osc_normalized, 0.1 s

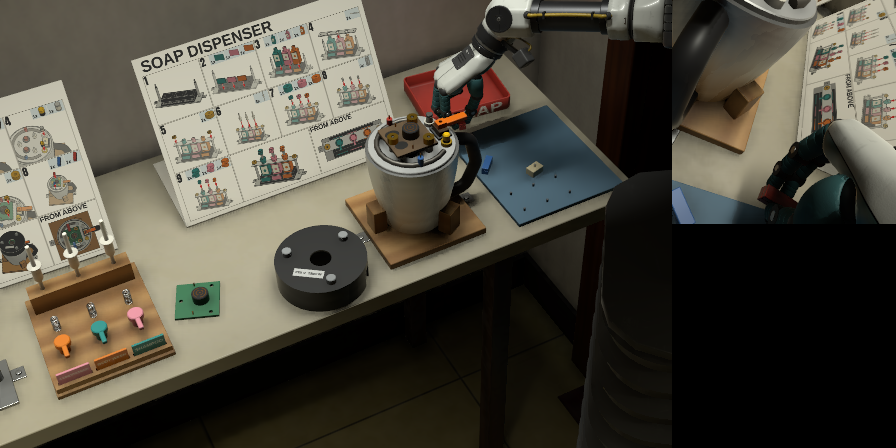R 395 -531 879, -2 0 -100, 91 41 -2, 7, tips 15 35 124, 23 57 125, 7 58 125, -10 43 56, -22 42 51. Base. Camera 206 1011 2150, 19 -69 -70, -98 -20 -7

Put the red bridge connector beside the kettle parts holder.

[-0.020, -0.013, -0.074, 0.001, -0.007, -0.019, 1.00, 0.000, 0.000, 0.000, 0.000, 0.000, 0.000, 0.000, 0.000, 0.000, 0.000, 0.000, 0.000, 0.000, 0.000, 0.000, 0.000, 0.000, 0.000]
